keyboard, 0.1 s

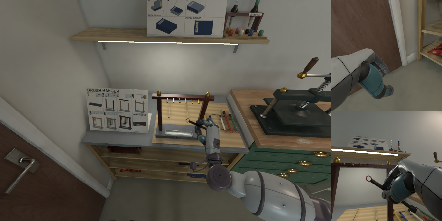R 171 512 413, -26 43 87, 43 -75 50, 7, tips 22 45 153, 30 72 155, 6 72 155. L -329 1172 74, -2 97 25, 97 7 -22, 40, tips 21 -27 153, 30 -88 154, 6 -88 155. Base. Camera 1537, 0 70 72, 100 0 0

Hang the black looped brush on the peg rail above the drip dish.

R> a17 r3 s3 i2 e3 j4 x7 L> x1
